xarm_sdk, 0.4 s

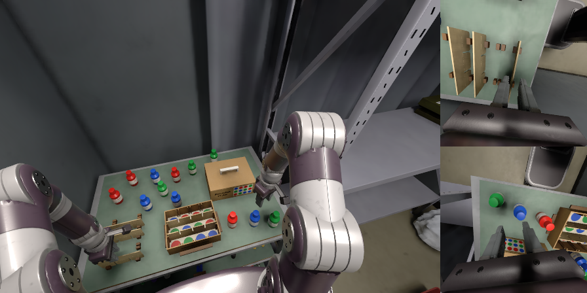R 366 -289 201, 0 0 -100, -36 93 0, 38. L 337 301 118, 1 0 -100, -100 -1 -1, 22. Base. Camera 22 -20 877, 70 -18 -69, -25 -97 0
right.set_servo_cartesian([365.8, -289.1, 201.1, -179.7, 0.0, -158.8])
right.set_gripper_position(342)
left.set_servo_cartesian([337.4, 300.7, 118.4, -179.6, 0.0, -89.3])
left.set_gripper_position(196)
base.move(0.0, 0.0, 0.0)

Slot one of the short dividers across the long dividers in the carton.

right.set_servo_cartesian([365.7, -289.1, 201.2, -179.7, 0.0, -158.9])
left.set_servo_cartesian([337.4, 298.5, 99.1, -179.8, -0.2, -88.6])
base.move(0.1, 0.0, 0.0)
